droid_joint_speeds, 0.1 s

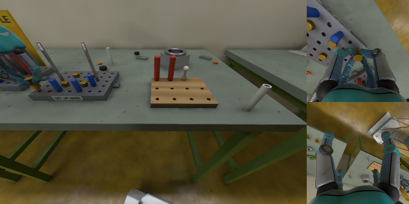R joints 95 104 -57 109 120 -115 -54, 313 -440 1195, 0 -1 -100, 0 100 -1, 126, tips 0 -73 123, 72 0 123, 0 72 123, -72 0 123. L joints 44 106 -64 130 -91 63 -124, 298 445 883, 1 0 -100, -96 -29 -1, 16, tips 0 14 122, 14 0 123, 0 -16 123, -16 0 123. Torso joints 429. Base. Camera 157 26 1029, 71 23 -66, 31 -95 0

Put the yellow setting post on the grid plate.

[0.00, 0.00, 0.00, 0.00, 0.00, 0.00, 0.00, 0.00, 0.000, 0.000, 0.000, 0.000, 0.000, 0.000, 0.000, 0.000, 0.000, 0.000, 0.000, 0.000, -0.01, 0.00, -0.01, -0.03, 0.01, -0.01, -0.04, 0.99, 0.000, 0.000, 0.000, 0.000, 0.000, 0.009, 0.000, 0.000, 0.010, 0.000, 0.000, 0.010, 0.000, 0.000, 0.000, 0.00]
